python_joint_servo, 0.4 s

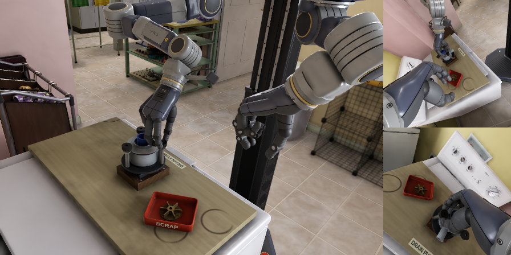R joints 13 78 -97 97 41 -75 79, 476 44 143, 0 1 -100, 98 22 0, 18, tips 15 30 124, 24 64 125, 6 62 125, -10 42 56, -22 42 51. L joints 62 86 -74 68 118 -97 -78, 483 324 273, 1 0 -100, 0 100 0, 29, tips 15 -24 124, 24 -69 125, 6 -69 125, -10 -40 66, -21 -40 59. Torso joints 727. Base. Camera 913 550 567, -64 -59 -49, -71 70 7
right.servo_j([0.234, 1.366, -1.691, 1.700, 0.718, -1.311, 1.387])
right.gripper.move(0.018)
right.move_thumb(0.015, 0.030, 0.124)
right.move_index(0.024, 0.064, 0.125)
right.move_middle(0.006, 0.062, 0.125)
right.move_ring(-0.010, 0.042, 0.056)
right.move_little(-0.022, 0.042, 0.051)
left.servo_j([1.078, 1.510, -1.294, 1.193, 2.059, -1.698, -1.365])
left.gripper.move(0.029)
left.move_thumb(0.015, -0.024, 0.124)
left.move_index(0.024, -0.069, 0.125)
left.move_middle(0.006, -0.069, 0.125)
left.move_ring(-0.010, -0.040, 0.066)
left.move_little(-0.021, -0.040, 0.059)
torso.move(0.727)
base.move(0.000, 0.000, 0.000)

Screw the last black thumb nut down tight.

right.servo_j([0.046, 1.328, -1.620, 1.572, 0.695, -1.663, 1.774])
right.gripper.move(0.003)
right.move_thumb(0.017, 0.041, 0.122)
right.move_index(0.023, 0.059, 0.124)
right.move_middle(0.006, 0.060, 0.124)
right.move_ring(-0.011, 0.043, 0.056)
left.servo_j([1.077, 1.509, -1.295, 1.192, 2.058, -1.697, -1.365])
left.move_index(0.025, -0.070, 0.125)
left.move_little(-0.021, -0.040, 0.060)
